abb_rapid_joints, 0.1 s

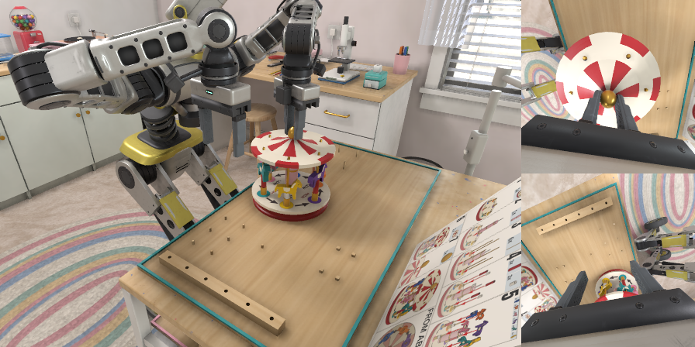R joints 128 59 -104 107 -66 103 146, 385 -270 241, 0 0 -100, -99 13 0, 76. L joints 127 -1 -113 77 132 -80 133, 423 -55 200, 0 0 -100, 92 -40 0, 26. Torso joints 222. Base. Camera 793 -739 527, -49 72 -50, 83 56 0
T_ROB_R: MoveAbsJ [128.4,59.0,-103.6,107.0,-65.6,102.7,146.1], vmax, fine, tool0;
T_ROB_R: g_MoveTo 76.4;
T_ROB_L: MoveAbsJ [126.7,-0.8,-113.0,76.9,131.8,-79.8,132.6], vmax, fine, tool0;
T_ROB_L: g_MoveTo 26.4;
Set_torso [221.5];
Set_base [0.0,0.0,0.0];

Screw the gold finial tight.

T_ROB_L: MoveAbsJ [123.1,0.6,-108.0,76.8,126.6,-83.0,107.5], vmax, fine, tool0;
T_ROB_L: g_MoveTo 16.5;
